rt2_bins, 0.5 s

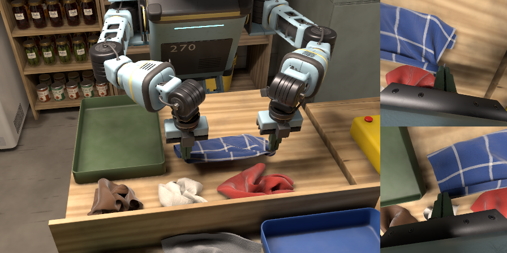R 615 -108 77, -12 -2 -99, -1 100 -1, 2. L 617 145 76, -13 0 -99, 0 100 0, 2. Base. Camera 1441 -201 832, -78 10 -62, 14 99 -1

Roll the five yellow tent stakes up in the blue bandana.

0 131 129 101 128 132 128 255 130 128 101 128 131 128 254 128 128 128
